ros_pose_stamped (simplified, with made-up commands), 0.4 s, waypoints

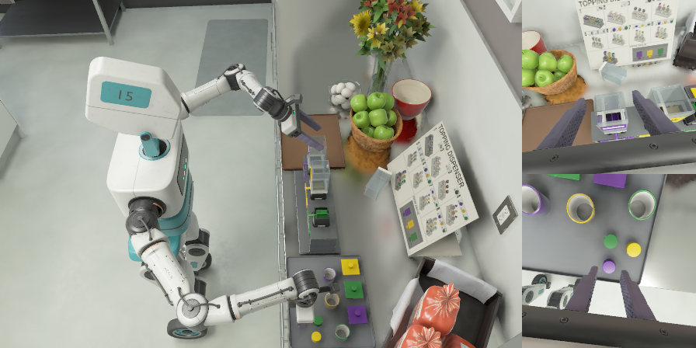R 520 -443 989, 0 0 -100, -1 -100 0, 41. L 611 112 1209, 70 -1 -71, -1 -100 0, 85. Base. Camera 435 -870 2283, -2 61 -79, 100 -2 -4
right_pose: {position: {x: 0.5203, y: -0.4435, z: 0.9892}, orientation: {x: -1.000, y: 0.005, z: -0.001, w: 0.000}}
right_gripper: {position: 0.0410}
left_pose: {position: {x: 0.6114, y: 0.1124, z: 1.2094}, orientation: {x: 0.925, y: -0.005, z: 0.381, w: 0.002}}
left_gripper: {position: 0.0845}
base: {forward: 0.0000, left: 0.0000, turn_left: 0.000}

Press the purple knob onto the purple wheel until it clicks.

right_pose: {position: {x: 0.5204, y: -0.4434, z: 0.9866}, orientation: {x: -1.000, y: 0.005, z: 0.000, w: 0.001}}
left_pose: {position: {x: 0.6115, y: 0.1123, z: 1.2094}, orientation: {x: 0.925, y: -0.005, z: 0.381, w: 0.002}}
